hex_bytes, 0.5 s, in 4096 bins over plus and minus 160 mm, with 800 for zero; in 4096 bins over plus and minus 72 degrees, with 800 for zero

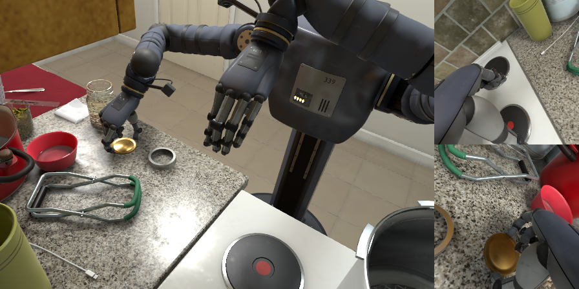R -202 550 635, 0 100 0, -63 0 -78, 42, tips 15 7 118, 15 84 117, 6 44 75, -10 40 66, -21 39 60. L 51 307 424, 0 100 0, 56 0 83, 96, tips 15 12 123, 21 -106 124, 4 -106 125, -13 -107 122, -28 -104 102. Camera 559, 6 64 77, 100 -9 0

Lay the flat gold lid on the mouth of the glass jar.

8017FB813800800800C907FE84F7FA8037B17FD8008017BC8018007BE8088007C8800800800800800800000800800800800800800800800800800800800800800800
